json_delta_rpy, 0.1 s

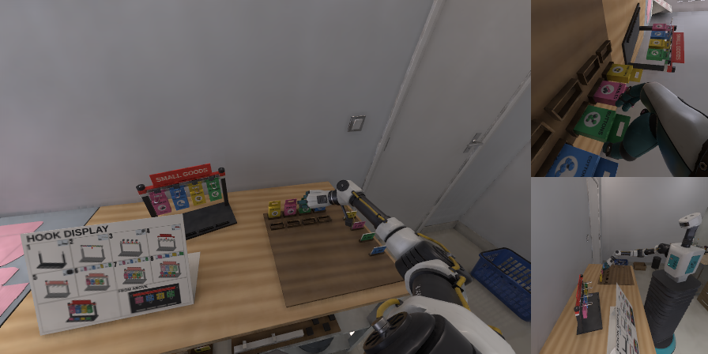R 518 -559 98, 71 -25 -66, 34 94 0, 62, tips 15 8 124, 24 85 125, 6 85 125, -10 40 66, -22 39 60. Base. Head -31 33. Camera 80 -52 672, 71 -43 -56, -51 -86 1

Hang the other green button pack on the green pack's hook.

{"arm": {"rotation": {"roll": -0.1, "pitch": -0.3, "yaw": 0.0}}}
